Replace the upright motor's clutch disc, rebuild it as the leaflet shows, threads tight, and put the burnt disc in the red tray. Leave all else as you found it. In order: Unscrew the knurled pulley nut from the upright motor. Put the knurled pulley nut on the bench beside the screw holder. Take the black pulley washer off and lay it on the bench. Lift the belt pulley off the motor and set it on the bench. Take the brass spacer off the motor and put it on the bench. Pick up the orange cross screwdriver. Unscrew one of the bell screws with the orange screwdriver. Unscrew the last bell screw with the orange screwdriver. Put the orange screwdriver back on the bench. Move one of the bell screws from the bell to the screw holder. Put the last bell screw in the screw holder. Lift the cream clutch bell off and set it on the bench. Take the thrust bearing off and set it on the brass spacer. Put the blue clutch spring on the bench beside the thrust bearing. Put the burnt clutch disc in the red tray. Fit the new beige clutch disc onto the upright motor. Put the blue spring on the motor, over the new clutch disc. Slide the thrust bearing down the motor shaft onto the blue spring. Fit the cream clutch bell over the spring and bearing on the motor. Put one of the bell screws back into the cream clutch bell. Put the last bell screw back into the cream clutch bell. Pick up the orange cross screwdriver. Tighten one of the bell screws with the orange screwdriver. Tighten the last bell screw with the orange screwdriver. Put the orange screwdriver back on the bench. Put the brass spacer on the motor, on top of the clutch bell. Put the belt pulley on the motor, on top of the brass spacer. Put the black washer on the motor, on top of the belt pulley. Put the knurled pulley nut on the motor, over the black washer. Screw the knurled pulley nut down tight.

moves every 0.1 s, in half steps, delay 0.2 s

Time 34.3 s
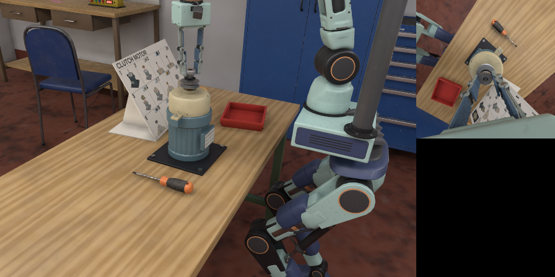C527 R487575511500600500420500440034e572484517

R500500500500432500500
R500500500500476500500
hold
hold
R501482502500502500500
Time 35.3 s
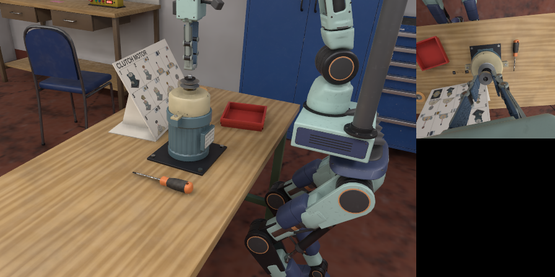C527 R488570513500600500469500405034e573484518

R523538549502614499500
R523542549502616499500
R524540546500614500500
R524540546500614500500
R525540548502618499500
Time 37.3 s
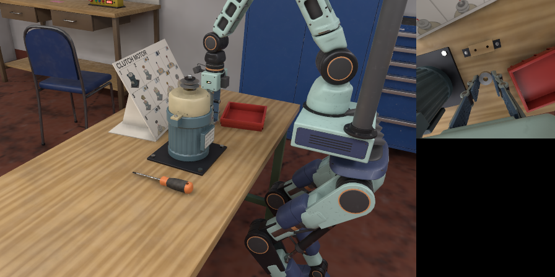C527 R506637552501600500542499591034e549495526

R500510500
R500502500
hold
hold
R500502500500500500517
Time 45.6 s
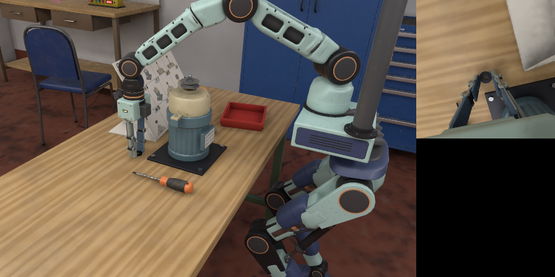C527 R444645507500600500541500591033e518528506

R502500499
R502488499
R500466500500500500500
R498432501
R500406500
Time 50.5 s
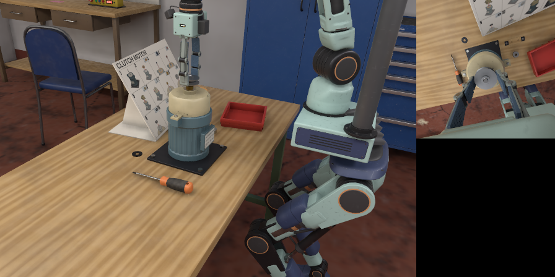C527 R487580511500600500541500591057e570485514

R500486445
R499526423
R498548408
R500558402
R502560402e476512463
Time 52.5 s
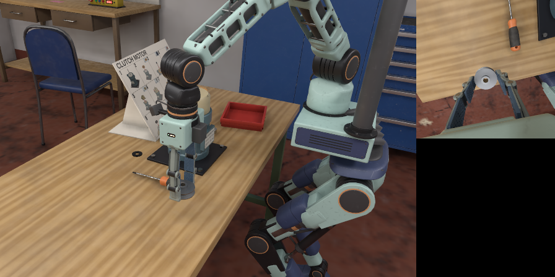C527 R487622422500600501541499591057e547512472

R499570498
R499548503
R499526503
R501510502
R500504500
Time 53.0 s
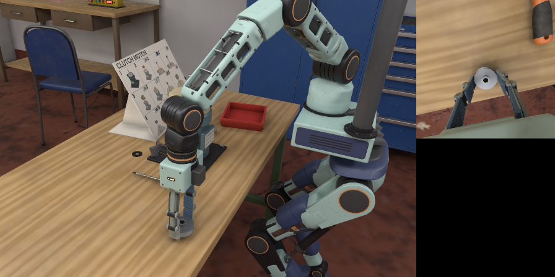C527 R487643417500600500541500591057e542524465

hold
hold
R500502500
R500502500500500500516
R500500500
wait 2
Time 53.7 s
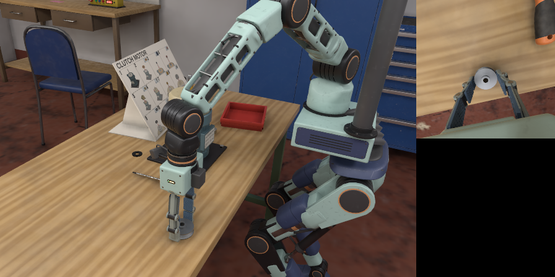C527 R487645418500600500541500591059e541524465

R500498500
R500484500
R499462503
R499432507
R501408515
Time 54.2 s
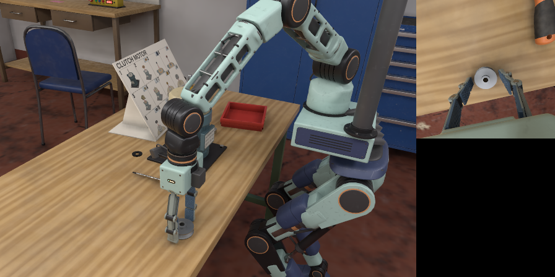C527 R487643418500600500541500591073e542524465

R501400535
R500406555500500500466
R499418576
R500432587501500497500
R500438593
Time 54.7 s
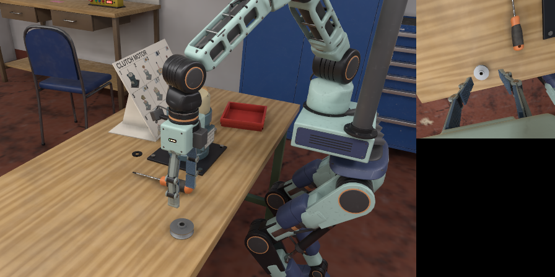C527 R487620425499600499541501591070e548509474

R501440595
R501440595
R498442594
R499440596
R500440598
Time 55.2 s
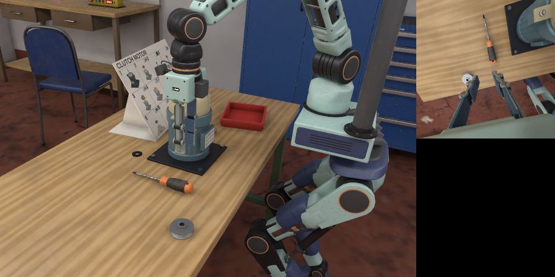C527 R487603450500600499541501591039e556496491

R501440595
R501440595
R499440596
R499442596
R499440596
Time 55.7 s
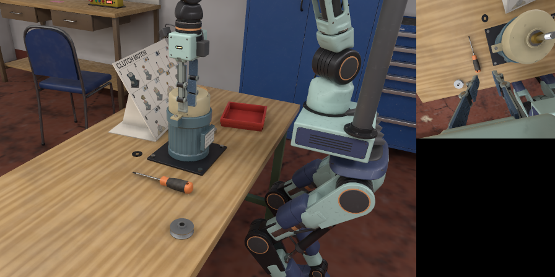C527 R487586476500600499541501591039e565487504

R500442593
R500450589
R500466582
R500506560
R499544534
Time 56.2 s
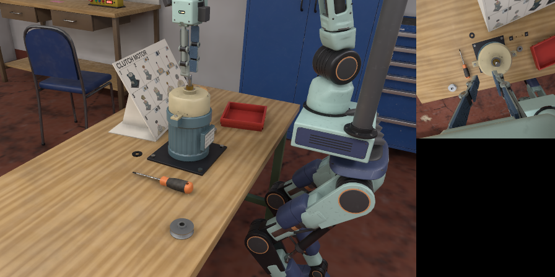C527 R487570502500600499541501591039e572484513

R500554513
R500542504
R500522500
hold
hold
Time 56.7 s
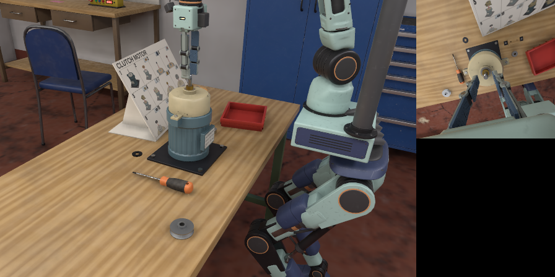C527 R487578511500600500541500591039e571484514

R500500500
R500502500
R500512500
R500522500
R500530500e494502492
R502532499e493504490
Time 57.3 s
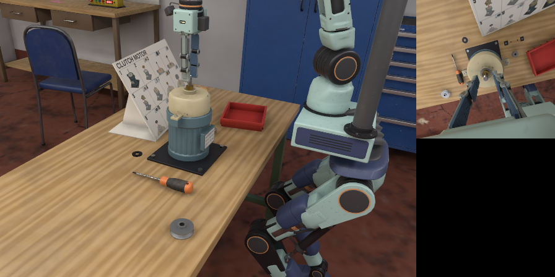C527 R487580511500600500541500591039e570485514

R502524499
R500512500
R500504500
hold
hold
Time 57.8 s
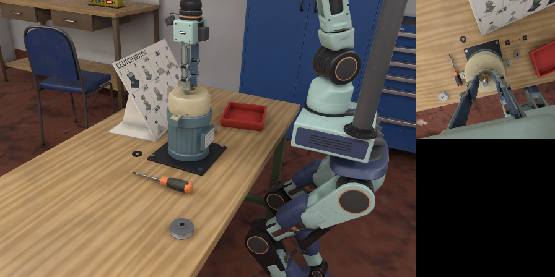C527 R487587511500600500541500591039e568485513

R500500500500500500461
hold
hold
hold
hold
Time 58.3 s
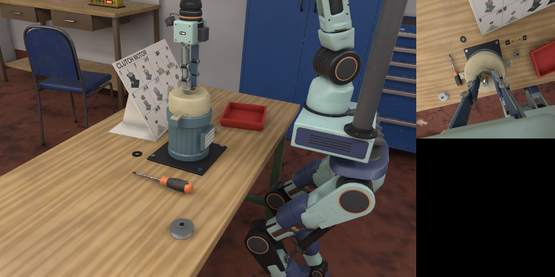C527 R487587511500600500541500591030e568485513

hold
hold
hold
R500484500
R498466501
R500438500
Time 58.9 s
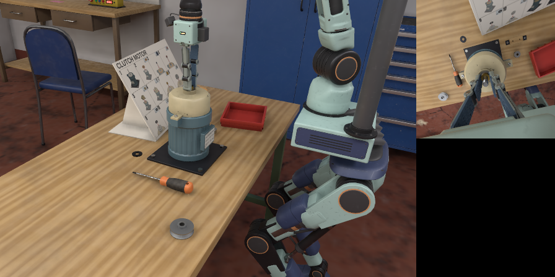C527 R487587511500600500541500591022e568485513

R499420503
R502428514
R508458530500500500500
R513502551
R519538568
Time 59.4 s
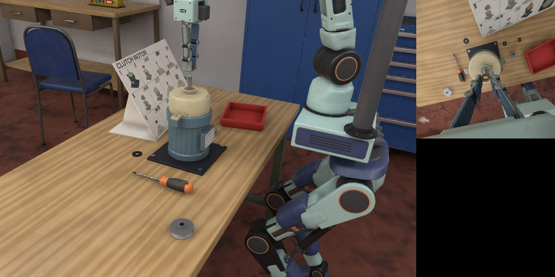C527 R487571512500600500541500591022e573484514

R521560576
R522564578
R523566580
R523566580
R523568580
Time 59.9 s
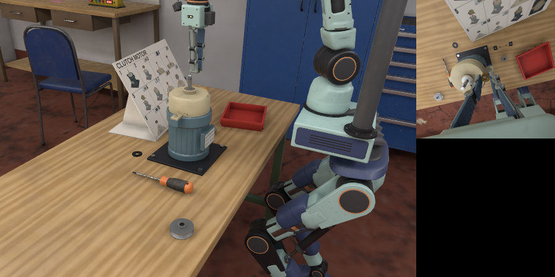C527 R492580530500600500541500591022e574484518

R523566580
R522566583
R521566581
R523566580
R524566577
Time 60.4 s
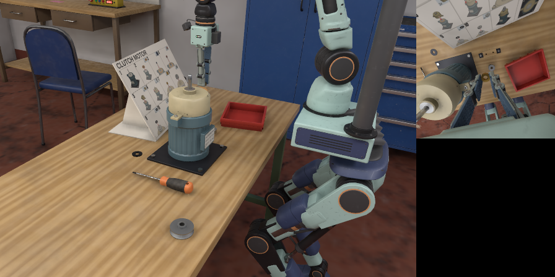C527 R497599552500600499541500591022e567486522

R523566580
R522566578
R521566576e455530540
R519570573e455534544
R515582555e455540546
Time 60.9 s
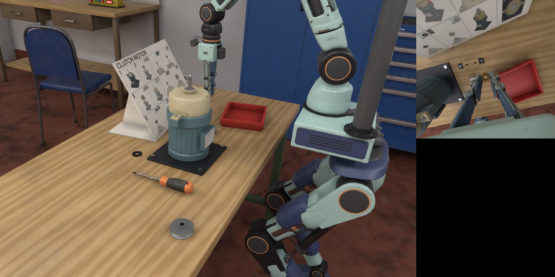C527 R503617574501600499541500591022e556492532

R509590533e456542543
R504580513e463538533
R502560504501500502500e473530522
R502540499
R500524500
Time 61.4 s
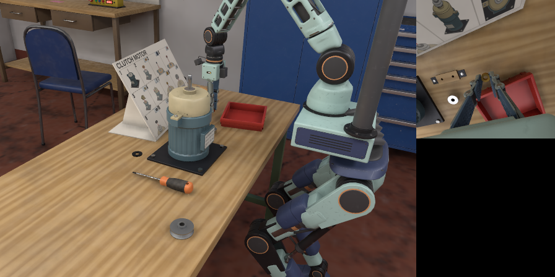C527 R506639587501600500541500591022e543503543

R500510500
hold
hold
R499504498500500500516
hold
hold
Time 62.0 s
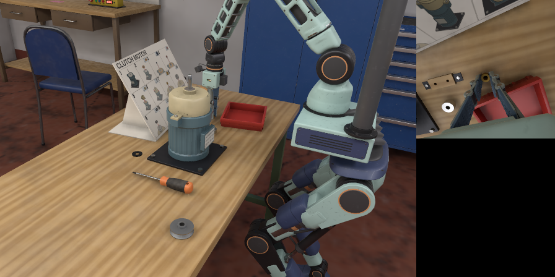C527 R507645587500600500541500591022e541505545

R500502500
hold
hold
R500494500
R500476500
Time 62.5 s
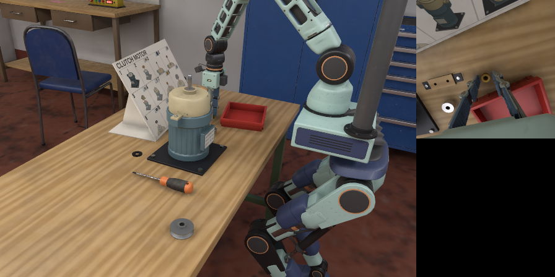C527 R507645587500600500541500591037e541506545

R499448498
R498416496
R499396494
R497390488
R494390478
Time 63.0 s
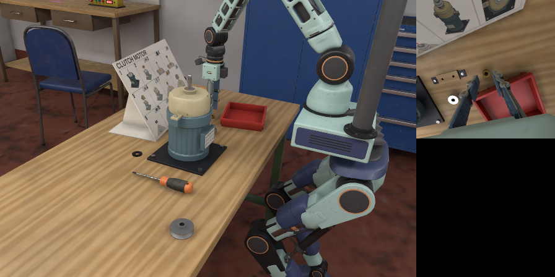C527 R507634586500600500541500591038e546500541

R492392469
R491396458
R488400448
R488408437499502498514
R484416425
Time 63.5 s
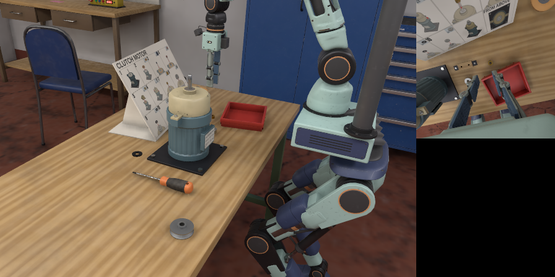C527 R505605579499600500541500591038e562489531

R480426416
R479438410
R480448403
R477456398
R477464396500502500500
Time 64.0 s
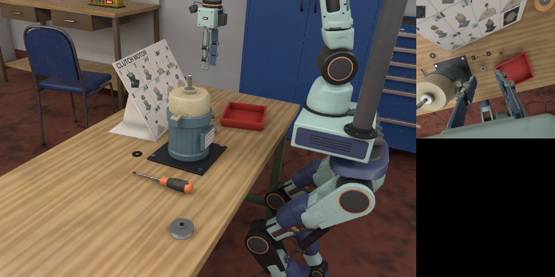C527 R501583559500600500542500591052e576483523

R477472391
R477478391497502499500
R475482392
R477486391
R478490389
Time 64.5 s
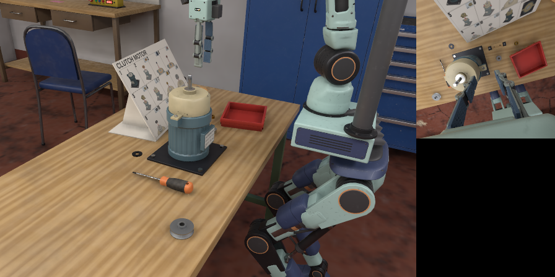C527 R495573530500600501543500590052e580482519

R476496390500502500500
R477504391
R478516393
R478528393
R478542399498502501500e461516461
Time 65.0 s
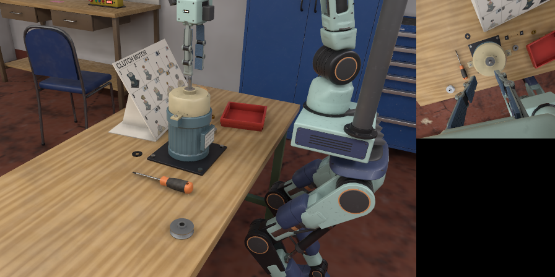C527 R489571500500600501544499590052e574484513

R480556408
R483570417
R484584430
R488594443
R490602456
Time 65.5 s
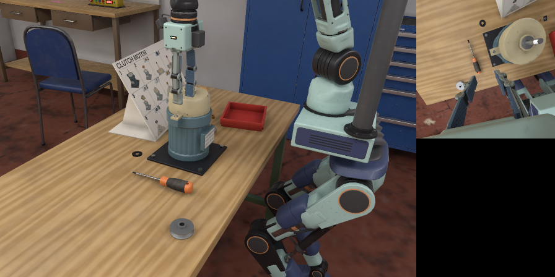C527 R484584473501600501545499589052e562489503

R492606469
R496608478
R499608485
R499606494
R499590498
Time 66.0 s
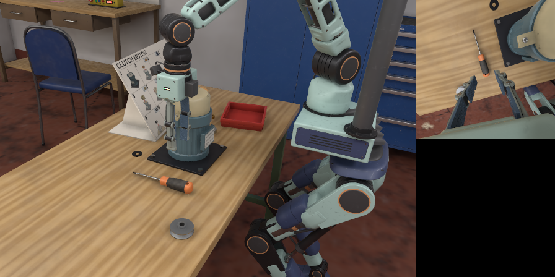C527 R481612462501600501545499589052e550498493

R500564500
R500534500
R501512502
hold
hold
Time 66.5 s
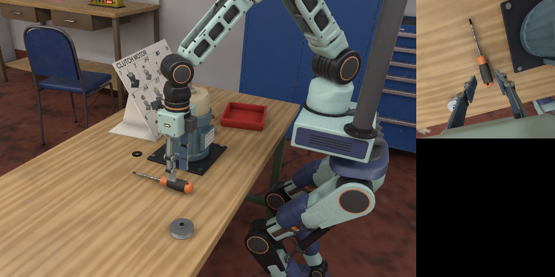C527 R481633461500600500545500589052e541506489

hold
R500514500
R500530500
R500544500500498500500
R497548499
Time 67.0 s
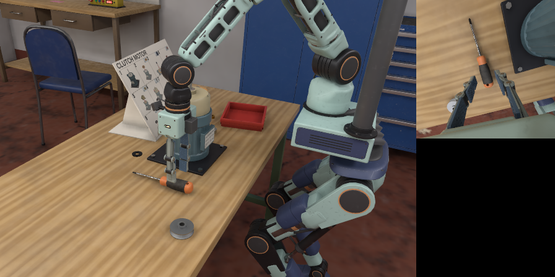C527 R481634461500600500545500589052e541507489

R500538500
R500520500
hold
hold
R500500500500500500460
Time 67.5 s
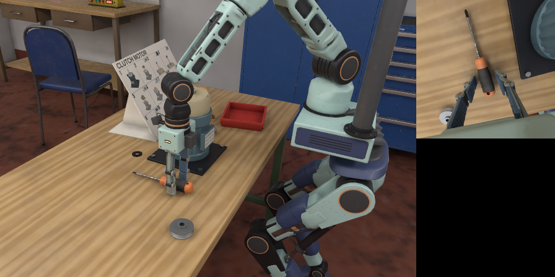C527 R481644461500600500544500590052e537512487

R500500500500500500460
R500500500500500500460
R500500500500500500460
R500500500500500500465
hold
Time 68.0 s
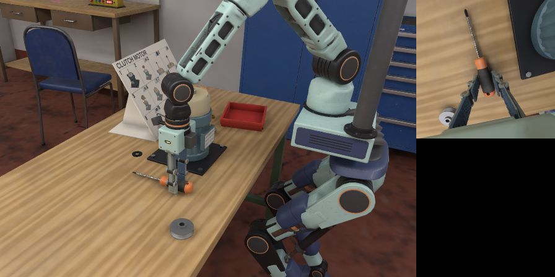C527 R481644461500600500544500590033e537512487

hold
hold
R500486500
R500466500
R500436500
R499412498499496498500
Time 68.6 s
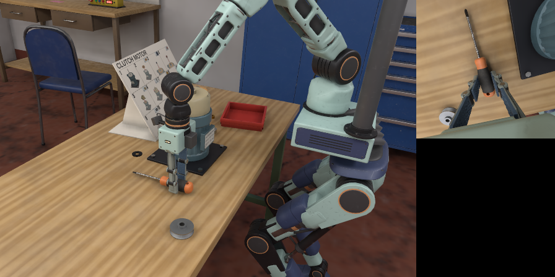C527 R481644461500600500544500590032e537511487

R497396499497474493500
R496396500495450485500
R491410500496424473500
R490428498500406467500
R489446496505400464500
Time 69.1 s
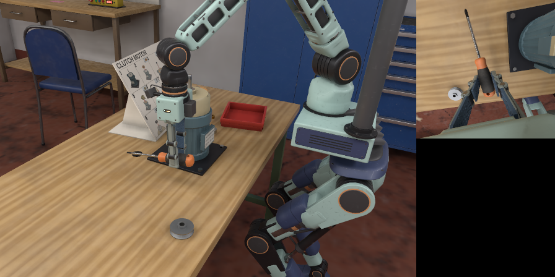C527 R481620461505600498527500596032e543503494

R491456495510400464500
R491464495518398463500
R494470496527398465500
R495476494538402468500
R496482495545404474500
